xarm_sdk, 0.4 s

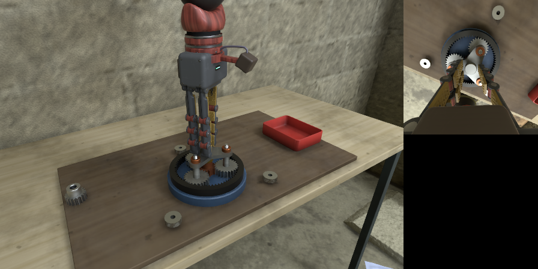R 566 -102 110, 1 0 -100, -2 -100 0, 32. Base. Camera 349 308 367, 43 -78 -46, -88 -47 -3
arm.set_servo_cartesian([565.7, -102.0, 110.5, 179.9, -0.3, -1.2])
arm.set_gripper_position(207)
base.move(0.0, 0.0, 0.0)

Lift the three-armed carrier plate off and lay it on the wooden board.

arm.set_servo_cartesian([565.2, -101.5, 109.9, 179.9, -0.4, -1.2])
arm.set_gripper_position(111)
